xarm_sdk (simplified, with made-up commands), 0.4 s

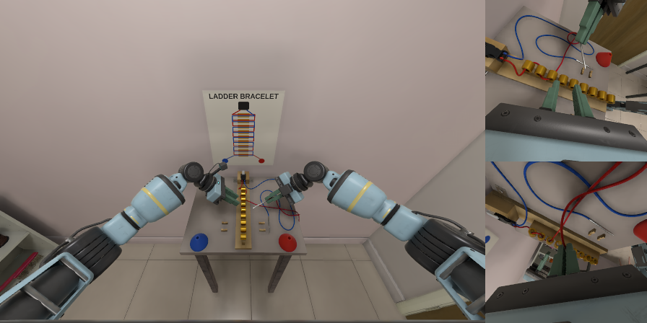R 533 -105 91, 0 70 -71, -75 -47 -46, 3. L 534 29 90, -1 -71 -70, -98 -12 14, 26. Base. Head 0 40. Camera 137 0 620, 77 0 -64, 0 -100 0
right.set_servo_cartesian([532.9, -105.3, 91.2, -147.0, 31.7, -39.3])
right.set_gripper_position(27)
left.set_servo_cartesian([533.7, 28.9, 89.9, 168.8, -44.4, -75.0])
left.set_gripper_position(204)
base.move(0.0, 0.0, 0.0)
head.move(0.0, 40.1)

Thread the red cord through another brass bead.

right.set_servo_cartesian([535.6, -104.8, 65.4, -168.9, 43.4, -74.1])
right.set_gripper_position(3)
left.set_servo_cartesian([538.4, 47.7, 58.2, 178.6, -45.4, -88.4])
